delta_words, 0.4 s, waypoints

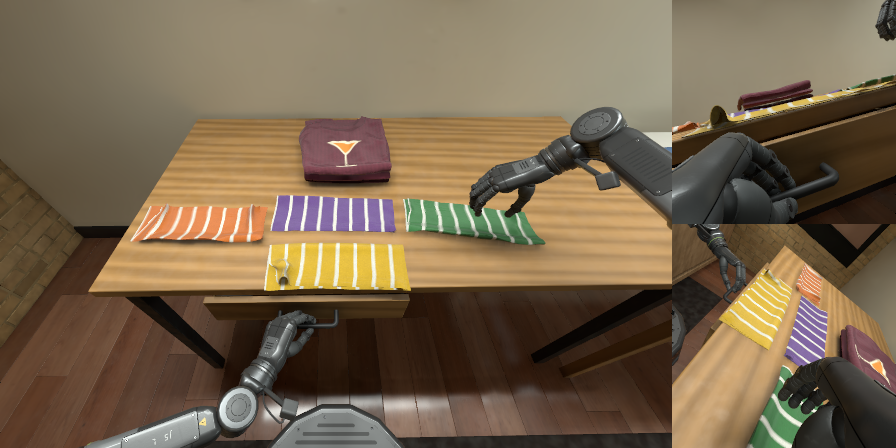R 363 455 438, 0 100 0, -99 0 12, 53, tips 15 13 124, 21 81 125, 4 81 125, -12 81 121, -28 84 109. L -64 661 247, 52 70 48, 0 57 -82, 3, tips 15 -42 123, 21 -62 125, 2 -56 127, -12 -52 121, -29 -56 109. Base. Head 0 46. Camera 1377, 0 75 66, 100 0 0

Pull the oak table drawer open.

R right 0 tipaway 0t500500500i500500500m500500500r500500500l500499500 L up 2 near 18 tipaway 0 close 3t506468482i499521492m503513493r501505498l501502500 B500500500
